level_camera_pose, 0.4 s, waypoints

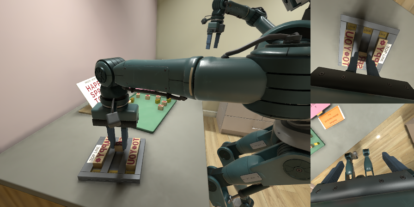R 335 61 919, 0 100 0, 64 0 77, 110. L -96 292 333, -1 100 0, -100 -1 3, 23. Base. Camera 338, 1 43 90, 100 -3 0
R584515480500600500564500577110 L476573333499600500400499503023 B500500500

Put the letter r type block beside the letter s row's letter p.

L476575334499600500400499503012
